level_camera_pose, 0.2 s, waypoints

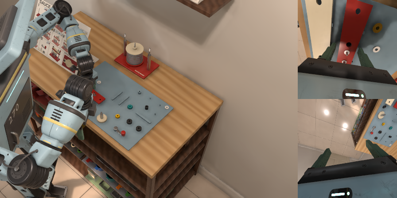R -186 1053 737, 0 100 0, 15 -1 99, 110. L -261 1423 1217, -1 100 0, 65 0 76, 68. Base. Camera 1450, 4 77 63, 100 -5 0
R453763434500600500515499599110 L435856554499600500565500576068 B500500500

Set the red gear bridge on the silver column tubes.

L435856554500600500565500576068
